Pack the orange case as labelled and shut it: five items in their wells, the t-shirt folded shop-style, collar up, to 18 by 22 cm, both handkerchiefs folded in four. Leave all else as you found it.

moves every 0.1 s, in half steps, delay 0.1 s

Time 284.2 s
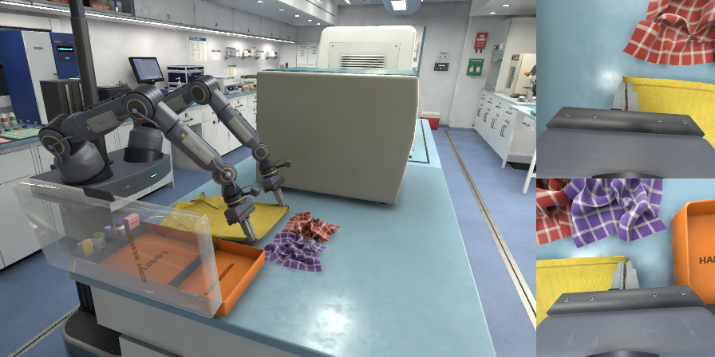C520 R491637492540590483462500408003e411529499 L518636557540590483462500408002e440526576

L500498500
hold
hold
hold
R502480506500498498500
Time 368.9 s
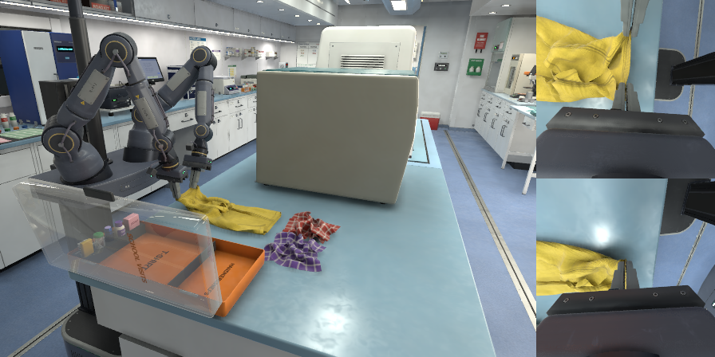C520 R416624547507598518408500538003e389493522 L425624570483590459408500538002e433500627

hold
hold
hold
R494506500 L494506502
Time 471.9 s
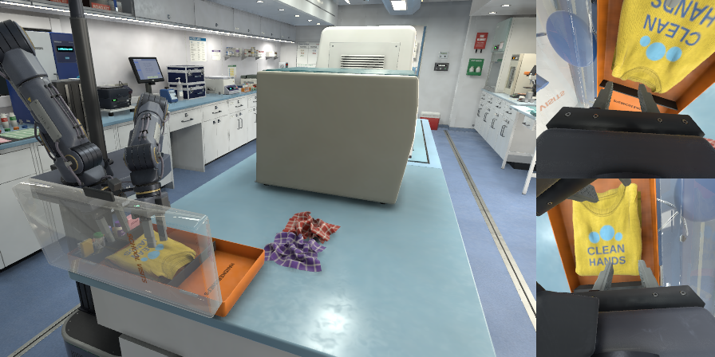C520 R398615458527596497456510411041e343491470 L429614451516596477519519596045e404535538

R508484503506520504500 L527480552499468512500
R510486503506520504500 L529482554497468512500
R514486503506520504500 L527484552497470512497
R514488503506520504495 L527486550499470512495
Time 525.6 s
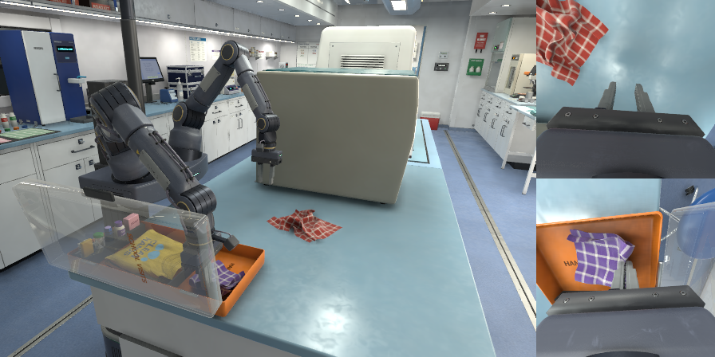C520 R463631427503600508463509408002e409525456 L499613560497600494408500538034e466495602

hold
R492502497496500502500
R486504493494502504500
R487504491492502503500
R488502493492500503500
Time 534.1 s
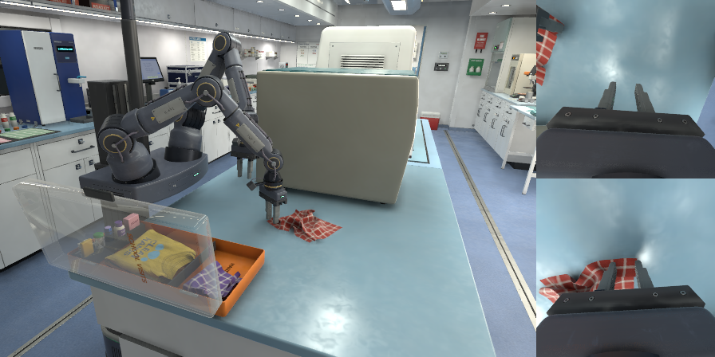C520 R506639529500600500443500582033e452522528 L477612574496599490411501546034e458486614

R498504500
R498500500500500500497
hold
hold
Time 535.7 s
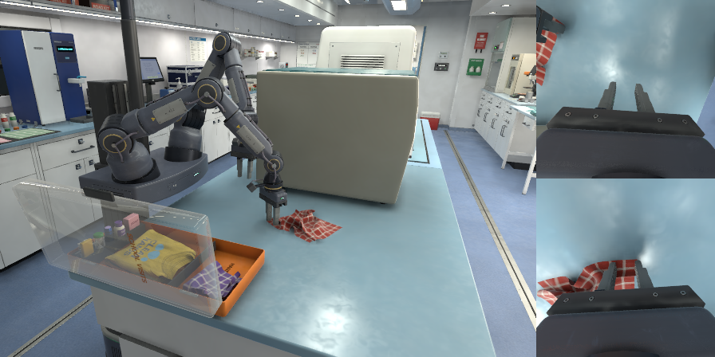C520 R506640529500600500443500582033e452523528 L477612574496599490411501546034e458487614

R496504500502500500504
hold
hold
R496506500500500500496
R496504500
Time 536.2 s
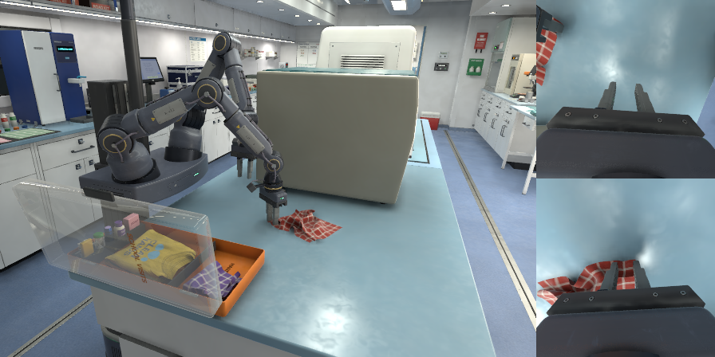C520 R506640529501600500443500582027e452523528 L477612574496599490411501546034e458486614

hold
hold
hold
hold
R496506500500500500495
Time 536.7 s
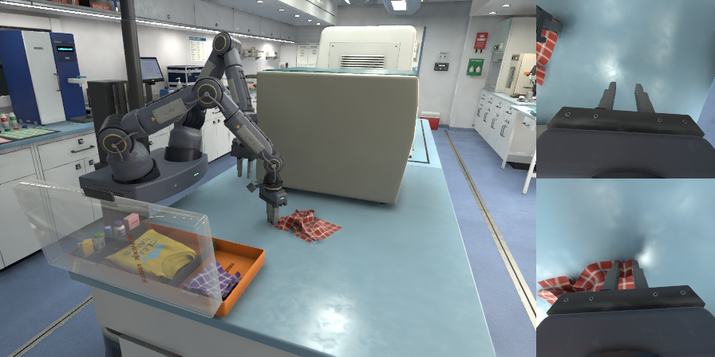C520 R506640529501600500443500582022e452523528 L477612574496599490411501546034e458486614

hold
R496504500
hold
R496504500500500502496
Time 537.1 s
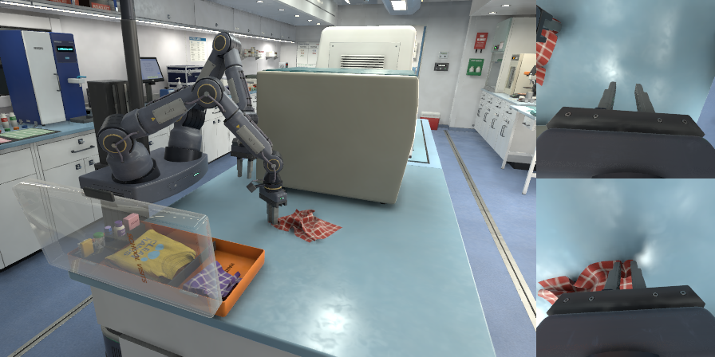C520 R506640529501600500443500582017e452523528 L477612574496599490411501546034e458487614

hold
hold
hold
R496506500500500500496
hold
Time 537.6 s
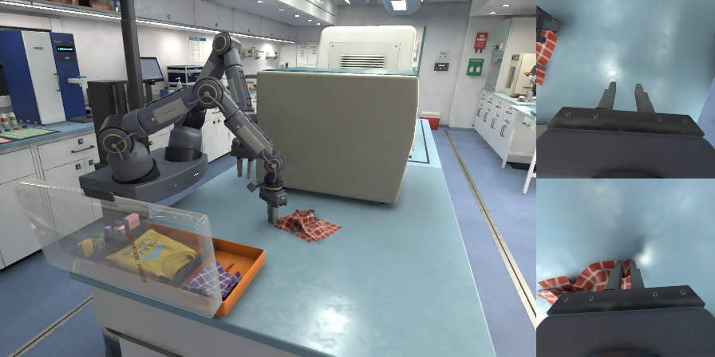C520 R506640529500600500443500582009e453523528 L477612574496599490411501546034e458486614

R494504500
hold
R496504502502500500497
hold
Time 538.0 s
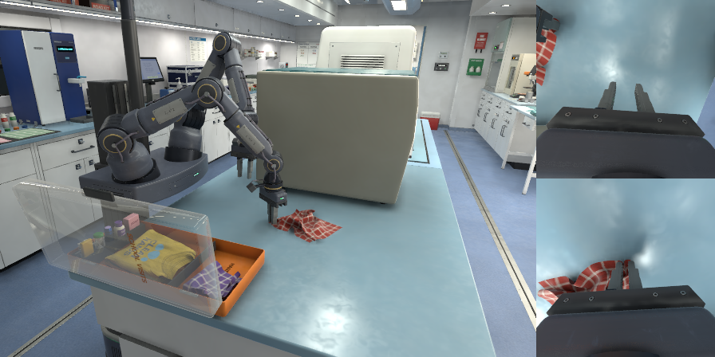C520 R506640529501600500443500582003e452523528 L477612574496599490411501546034e458487614

R496504500500500502504
hold
R496506500500500500495
hold
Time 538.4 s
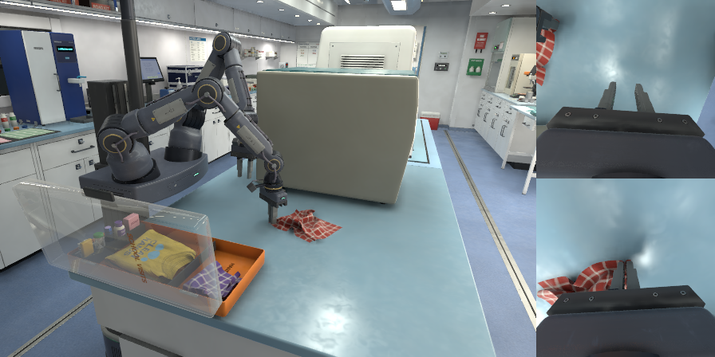C520 R506640529501600500443500582004e453523528 L477612574496599490411501546034e458486614

R496504500
hold
hold
hold
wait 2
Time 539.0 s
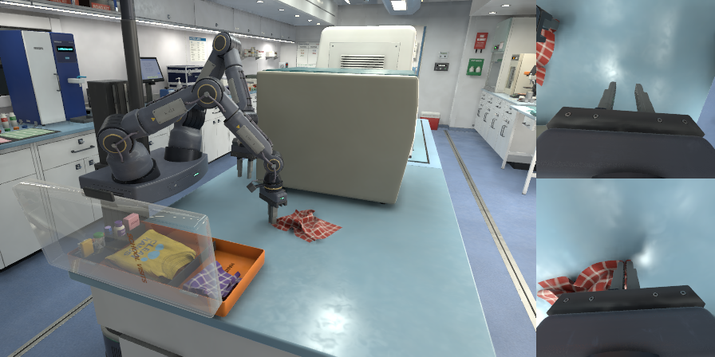C520 R506640529501600500443500582002e452523528 L477612574496599490411501546034e458486614

hold
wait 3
R492488499500498500500
R484476497500496500500
R474462494500492500500
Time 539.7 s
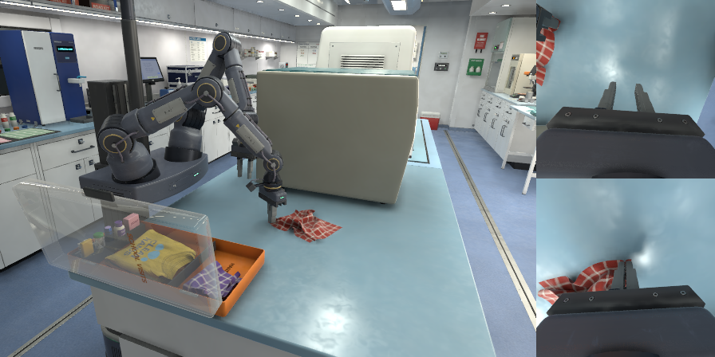C520 R504636528500600500442500581002e451520527 L477612574496599490411501546034e458487614

R467454490500490502500
R459458485500488502500
R451466479500486500500
R447474477502486498500
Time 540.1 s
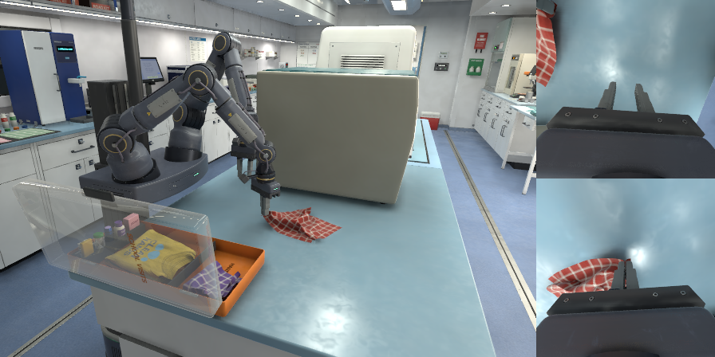C520 R496629525500600500435500576002e445510524 L477612574496599490411501546034e458486614

R446480474502486500500
R444484470502486500500
R446486470502486500500
R446490470502486498500
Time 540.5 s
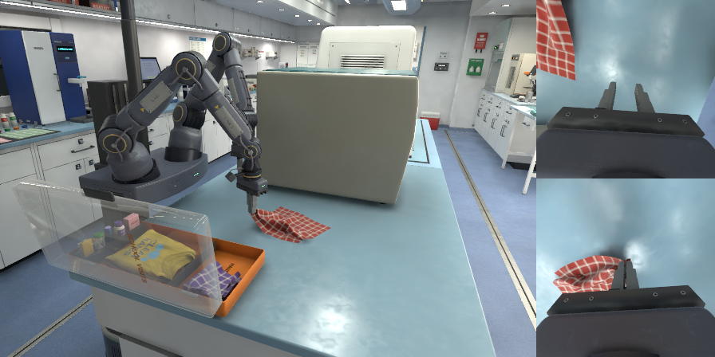C520 R483625519501600502427499568002e438502518 L477612574496599490411501546034e458486614

R444494470502486498500
R444498470502486500500
R444502470500488500500
R444508470500488500500
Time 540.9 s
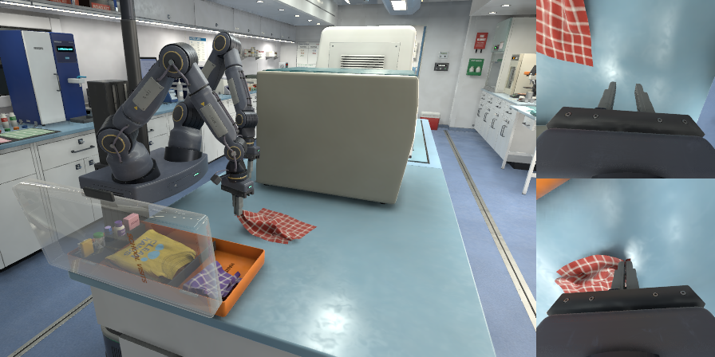C520 R473625513501600504421499561002e433498511 L477612574496599490411501546034e458486614

R446512470500488500500
R448516471500488500500
R450518471500488498500
R454518475502488498500
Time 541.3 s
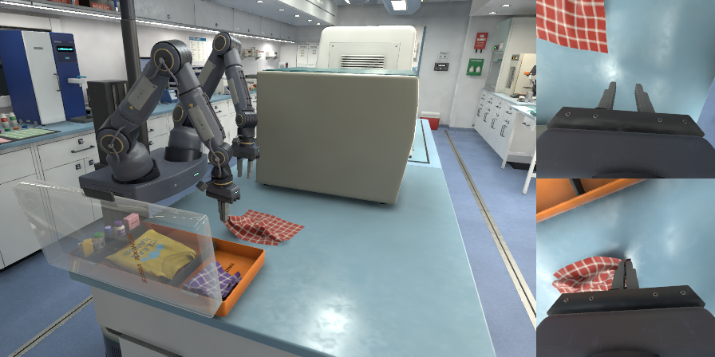C520 R462628506502600504416499554002e430497504 L477612574496599490411501546034e458487614

R461516479502490500500
R471514484500494500500
R479510489500496500500
R488504495
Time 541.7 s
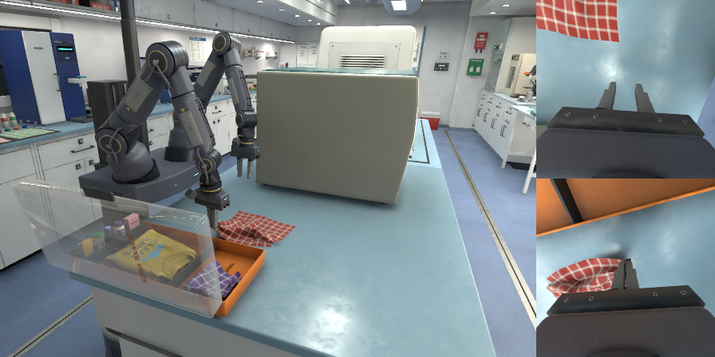C520 R455632503502600505413499549002e429499499 L477612574496599490411501546034e458487614

hold
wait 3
R500500502
hold
hold
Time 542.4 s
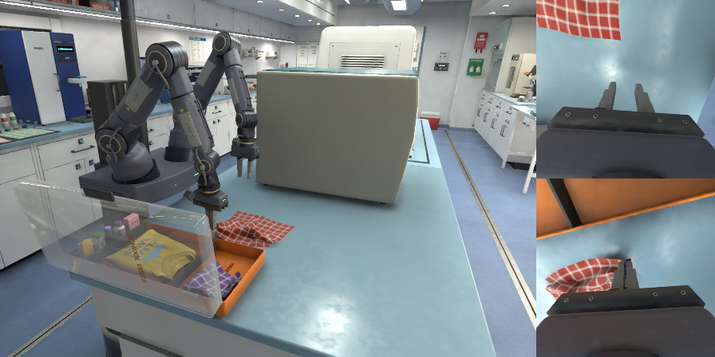C520 R455632503501600505413499549002e429499499 L477612574496599490411501546034e458487614

hold
L497502486
L498504472502498500500
L497508458504498498500
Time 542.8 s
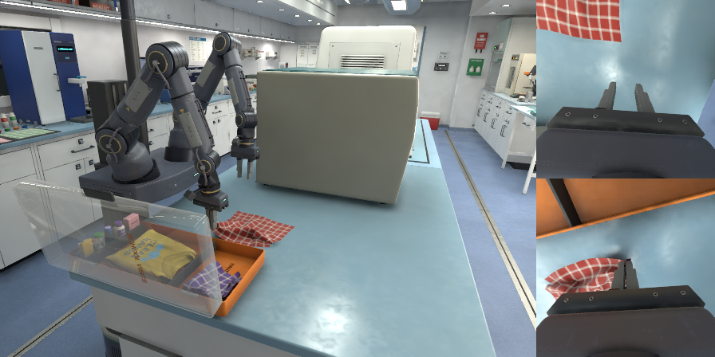C520 R455632503501600505413499549002e429499499 L477613571496599491411501545034e458487611

L493514451504498498500
L493520447504498498500
L495524448504498498500
L495528452504496498500
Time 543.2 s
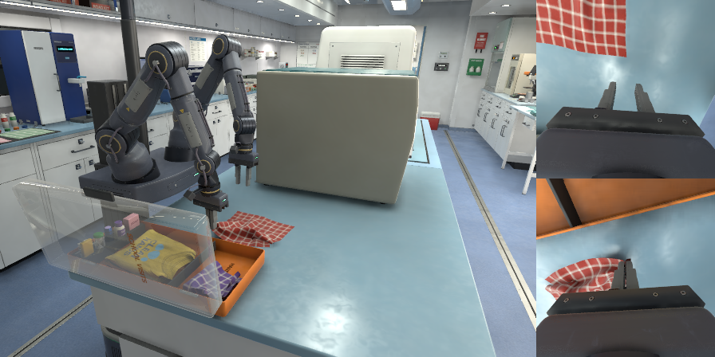C520 R455632503501600505413499549002e429499499 L477617560497600494410500544034e459491598

L495532456504496496497
L496538462504498496500
L498544468504498498500
L498550476504498498500
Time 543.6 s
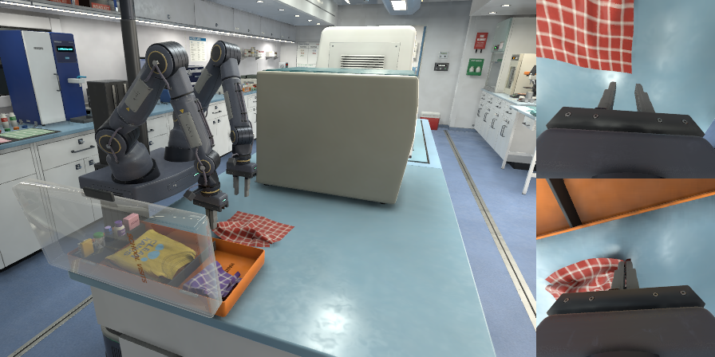C520 R455632503501600505413499549002e429499499 L476627550499600498409500541031e460497585

L499552482
L499548488
L500540494
L498530500
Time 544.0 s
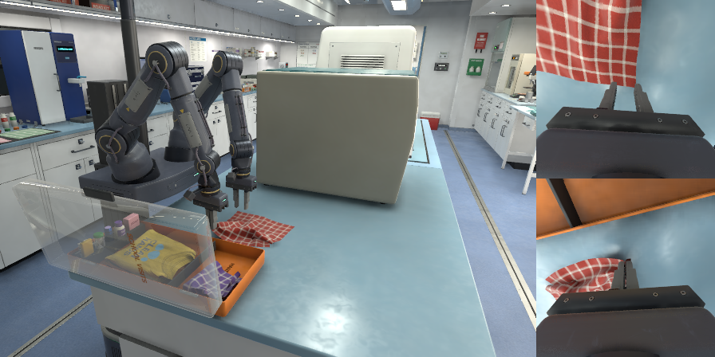C520 R455632503501600505413499549002e429499499 L476637548499600499409500541031e463505576

L498520500
L498510502
hold
hold
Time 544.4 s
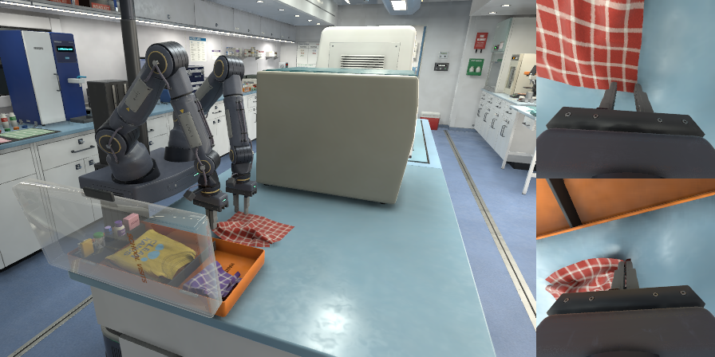C520 R455632503501600505413499549002e429499499 L476639548499600499409500541031e464507574

hold
hold
hold
L500498502
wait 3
L500500500
L500502500498498500500
hold
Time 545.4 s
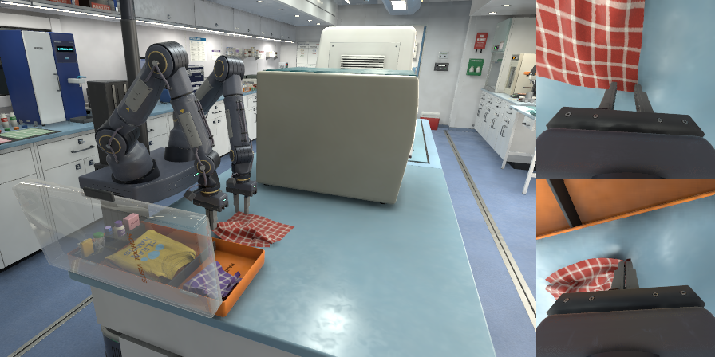C520 R455632503501600505413499549002e429499499 L476639548499600498409500541031e464508575

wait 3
L498502500
L498504500
L498504502
hold
hold
L498504502500500500496
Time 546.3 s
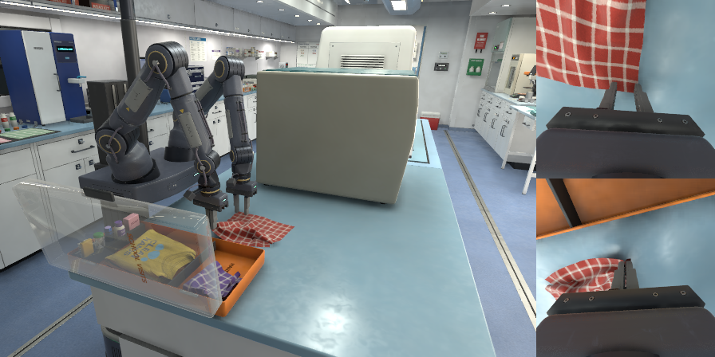C520 R455632503501600505413499549002e429499499 L476640548499600498409500541031e464508575

hold
hold
hold
L498502502500500500495
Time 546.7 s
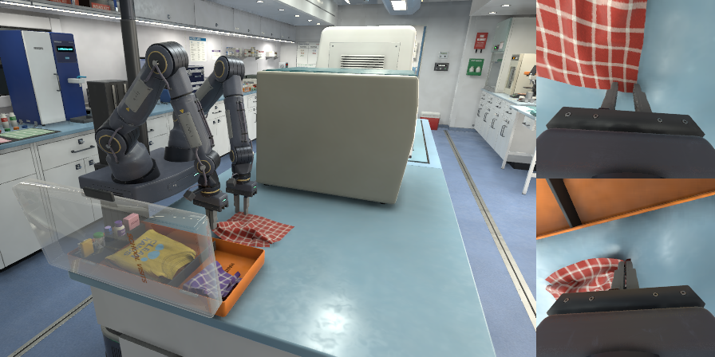C520 R455632503501600505413499549002e429499499 L476640548499600498409500541027e464508574

hold
L498504502
hold
L498504502500500500495
hold
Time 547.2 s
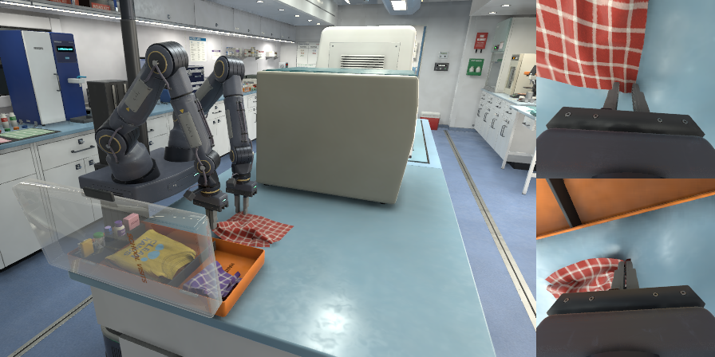C520 R455632503501600505413499549002e429499499 L476640548499600498409500541017e464508574

hold
L498502502
L498502502500500500495
L498504502
hold
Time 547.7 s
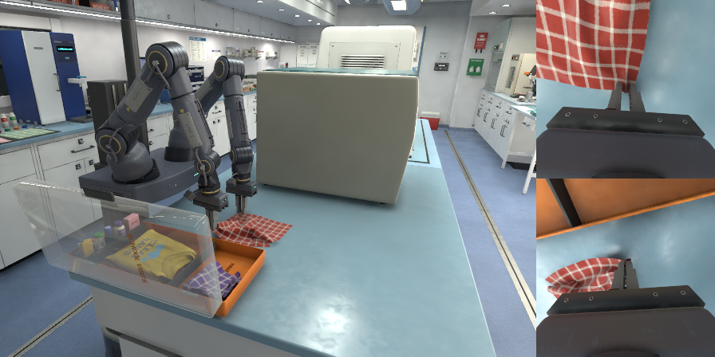C520 R455632503501600505413499549002e429499499 L476640548500600498409500540012e464508574

hold
L498504502500500500497
L498504502500500500505
L498502502500500500490
hold
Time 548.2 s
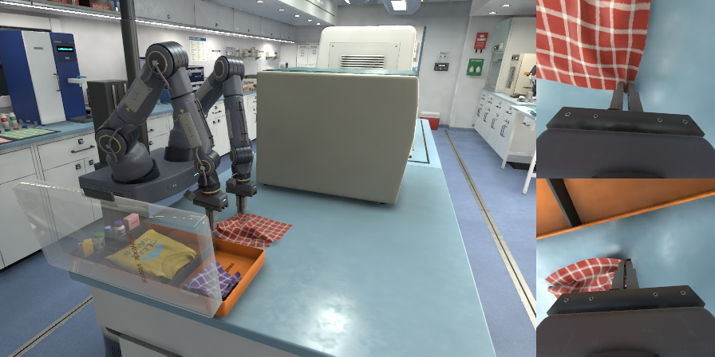C520 R455632503501600505413499549002e429499499 L476640548500600498409500540002e464508574

L498504502500500500505
hold
hold
L498504502500500500495
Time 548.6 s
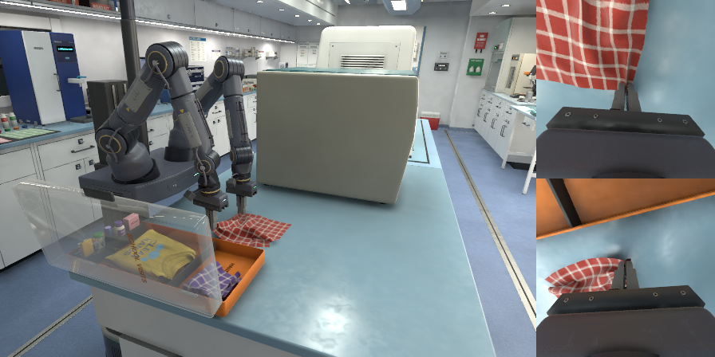C520 R455632503501600505413499549002e429499499 L476640548500600498409500540003e464508574

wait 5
L498502502
hold
L498504502
hold
hold
R502490498498496498500 L500484504498500502500
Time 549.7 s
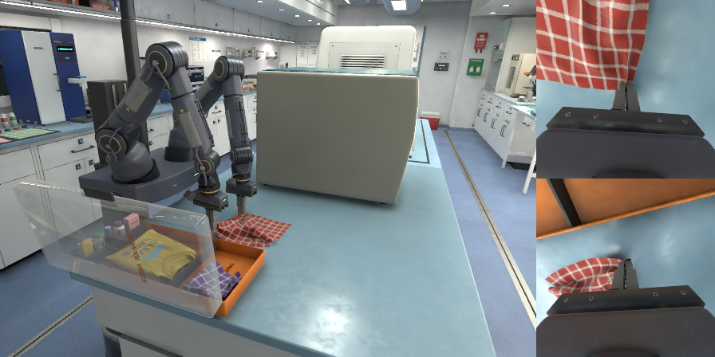C520 R455632503501600505413499549002e429499499 L476640548500600498409500540002e464508574

R504480496498490498500 L502460506496498502500
R506466496500486500500e473482488 L504436504494498504500
R510454495500484500500e465478488 L506420502494498504500
R518440493498488498500e458472493 L512414501496498502500
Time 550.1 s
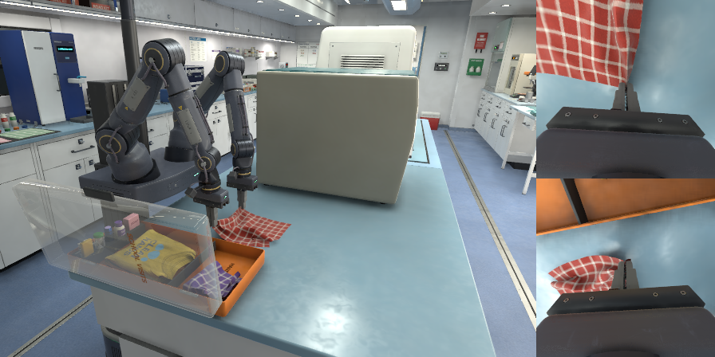C520 R456626502502600505409500542002e424495498 L477630548498600495408500539002e463499585

R522434493498494498500e458470497 L516416497498498502500
R527426492500496500500e456472499 L522418493
R527422490 L524424494
R520416493498500498500 L520422493498500498500
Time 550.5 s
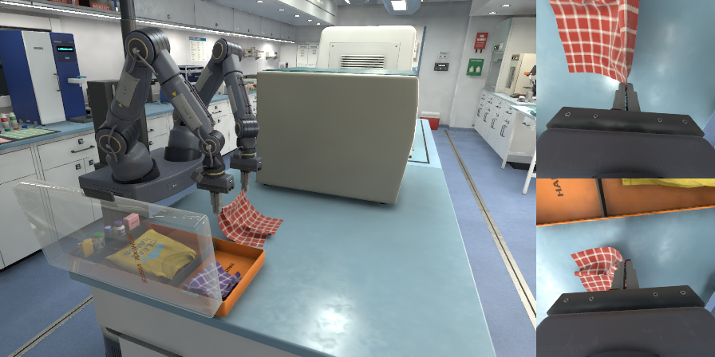C520 R462612500502600504407500537002e414488498 L481612547497600493408500538002e459491595

R514416497498500494500 L514418495496500494500
R508424499497500490500 L508426499497498490500
R504436498495500490500 L504438498497498490500
R502452500495500490500 L502452498497500490500
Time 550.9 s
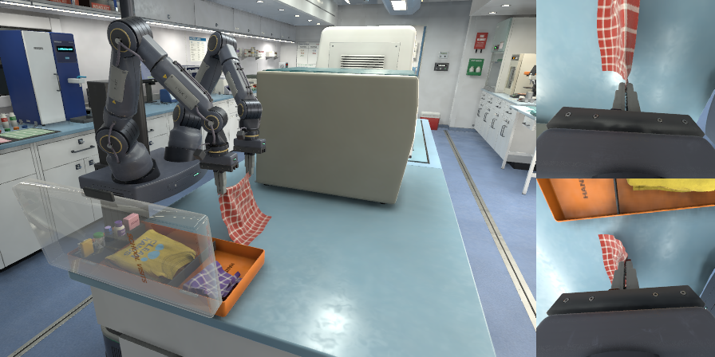C520 R465595498508600502408506538002e401482500 L485595546502600491408505538002e452485603

R502466500 L502466500497500492500
R500482500498500496500 L500482502
hold
hold
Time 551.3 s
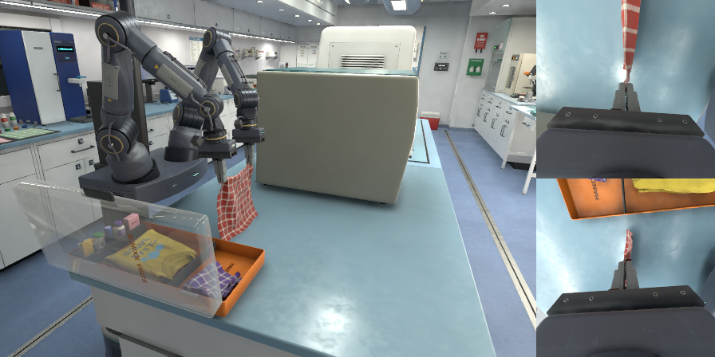C520 R465588498512599500408511537002e397481501 L485589546507599489408510537002e449483606

hold
hold
hold
hold
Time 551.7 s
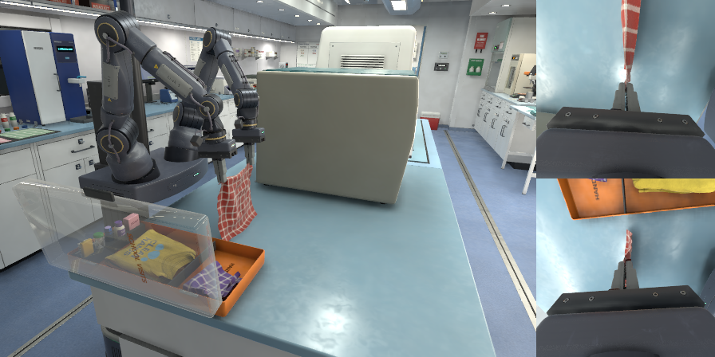C520 R465589498512599500408511537002e397481501 L485589546506599489408510537002e449483606

hold
hold
R484504507500502500500 L484502505
R469510514 L467508512
R453518519502500500500 L451514519
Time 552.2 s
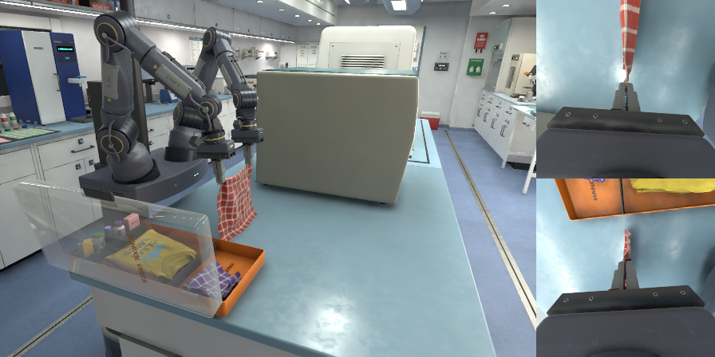C520 R462590499512599500408511538002e395480501 L482590547507599489408510538002e448482606

R444526522502500502500 L444524522502498500500
R446538523502500504500 L445536520502500502500
R451546521502500506500 L449546521502500504500
R455550519502500506500 L455550519502500504500
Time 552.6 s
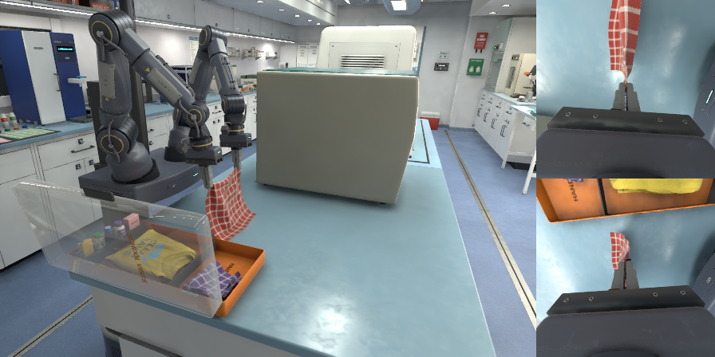C520 R451598504509600502408508539002e395480501 L470598551505599490408508537002e446482605

R457550519502500504500 L459552519502500504500
R457552519502500504500 L457552519502500506500
R455552519502500504500 L455554519502500506500
R455552519502500504500 L455554517502502504500
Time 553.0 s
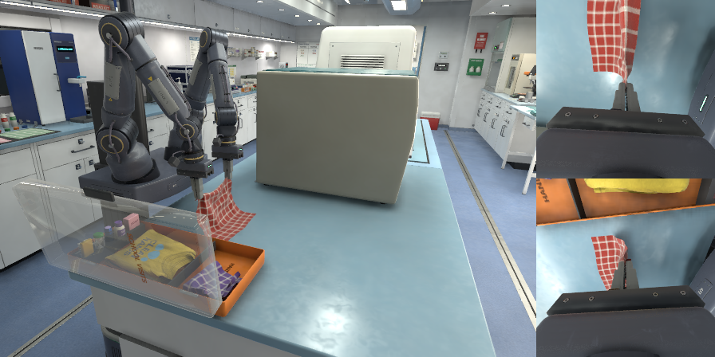C520 R442610508506600503408504539002e402482502 L461610555501600492407504537002e448484598

R457552517502500504500 L459550517502502504500
R463546516502498504500 L465544516502500504500
R469538514502498504500 L469540514502500504500
R477530511 L475530510
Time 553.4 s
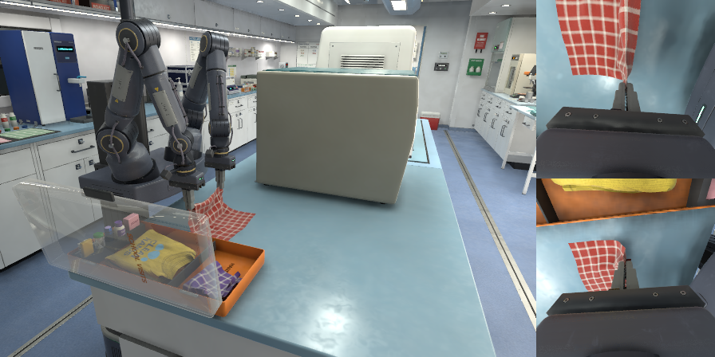C520 R434620511503600505407501538002e412486503 L453620558498600494408501538002e449488589

R481522509 L483520509500500502500
R490508505500500500500 L490510505
hold
hold
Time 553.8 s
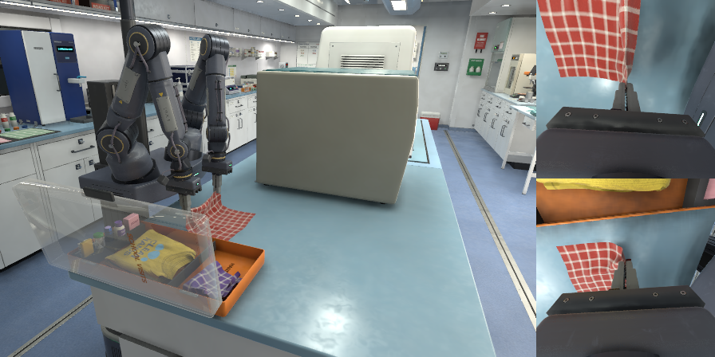C520 R432623512502600505408500538002e416487505 L451623559497600494408500538002e449490586

hold
R510494497502500502500 L510494497500500502500
R521490491502500504500 L521488491502500504500
R533486486502500506500 L531484488502500504500e523502522
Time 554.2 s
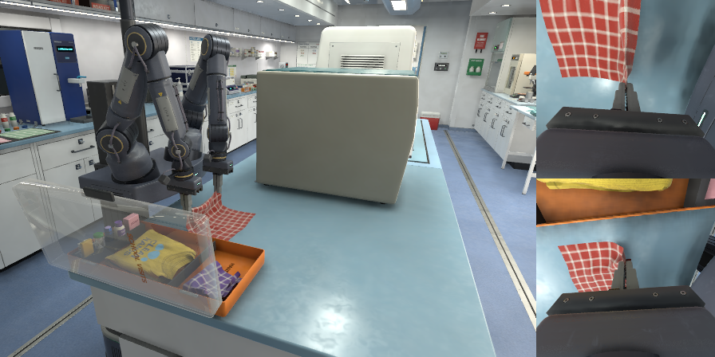C520 R435621511500600506408498538002e415487502 L454621558495600494408498538002e452490588

R541486485502500506500 L541486485502500506500e527506522
R543494483504500506500 L545494483504500506500e535516516
R545502483504500506500 L547500483503500508500e541522511
R545510483504498506500e530528474 L543508483503500508500e542528503
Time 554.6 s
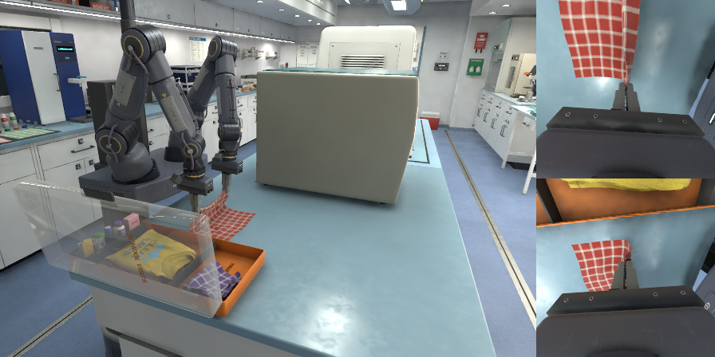C520 R445621507495600508408492538002e416490497 L464620554490599497408492538002e459493592

R543516485503498508500e534532476 L541518485503500508500e542532497
R539524485503500508500e539536481 L539524487502502506500
R535528486504500506500e541538483 L537528488502502506500
R529530490502500506500e537538486 L529530490502500506500
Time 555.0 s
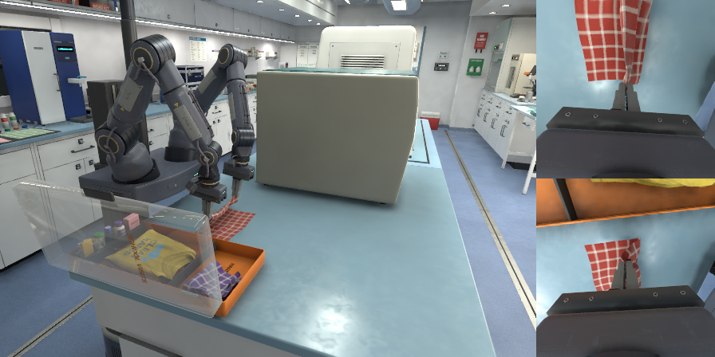C520 R453626503489599511408486537002e424497493 L472625551485599499409487539002e468500590

R520528493502500506500 L521528491502500506500
R512522495 L512522495502500504500
R506516498500500502500 L506516498
R502508500 L502510500
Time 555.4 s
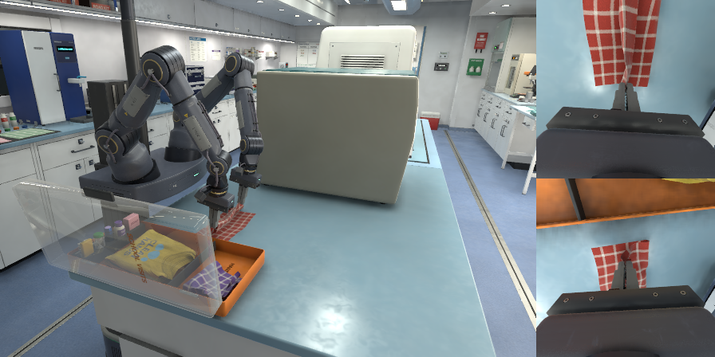C520 R456631502486598511409483537002e429503491 L476631550482598500409483538002e472506588

L500502500500500500500
hold
L498498502
R500498502502500500538 L498498502500500500538
R498498502
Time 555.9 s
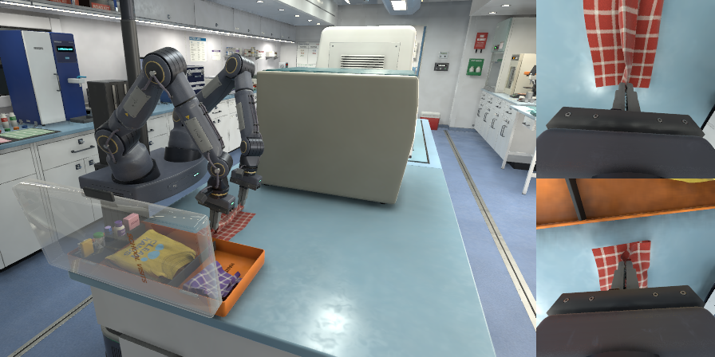C520 R456631502486598512409482537002e429504491 L476631549482598500409483538002e472507588

R498496502500498500500 L498496502502500502500
hold
hold
L498500502
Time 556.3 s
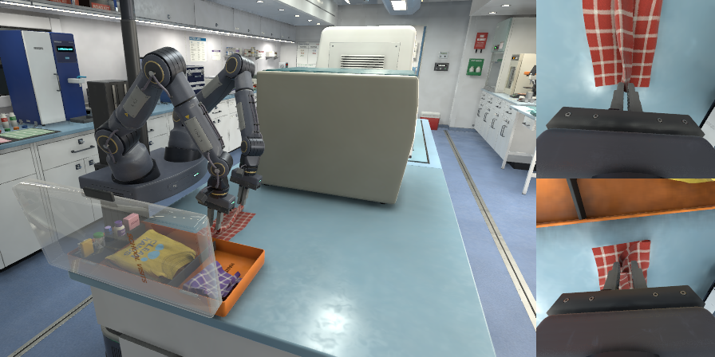C520 R456631502486598512408482536034e429503491 L476631550481598501409482538021e473507588

L498498502
R498492502 L498492502
R498482502 L498484502
R498468502498500496500 L498468502498500496500
